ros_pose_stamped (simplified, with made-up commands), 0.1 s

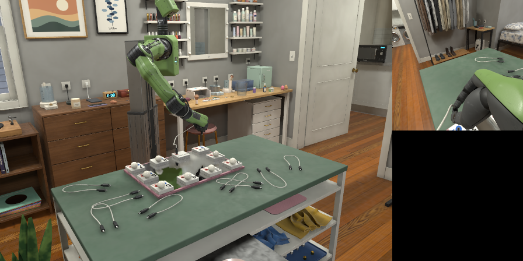R 371 -437 967, -8 60 -80, 100 6 -5, 0, tips 13 36 124, 16 59 125, 7 44 66, -10 42 59. Base. Camera 681 -1893 1415, -22 93 -29, 98 22 -2
pose: {position: {x: 0.3709, y: -0.4371, z: 0.9668}, orientation: {x: -0.655, y: -0.686, z: -0.198, w: 0.247}}
gripper: {position: 0.0003}
thumb: {thumb_x: 0.0127, thumb_y: 0.0362, thumb_z: 0.1237}
index: {index_x: 0.0157, index_y: 0.0592, index_z: 0.1252}
middle: {middle_x: 0.0068, middle_y: 0.0438, middle_z: 0.0658}
ring: {ring_x: -0.0101, ring_y: 0.0423, ring_z: 0.0588}
base: {forward: 0.0000, left: 0.0000, turn_left: 0.000}

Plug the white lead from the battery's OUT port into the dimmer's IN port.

pose: {position: {x: 0.3718, y: -0.4380, z: 0.9452}, orientation: {x: -0.651, y: -0.687, z: -0.201, w: 0.252}}
gripper: {position: 0.0000}
thumb: {thumb_x: 0.0132, thumb_y: 0.0401, thumb_z: 0.1225}
index: {index_x: 0.0162, index_y: 0.0545, index_z: 0.1239}
middle: {middle_x: 0.0068, middle_y: 0.0438, middle_z: 0.0659}
base: {forward: -0.0002, left: 0.0000, turn_left: 0.000}
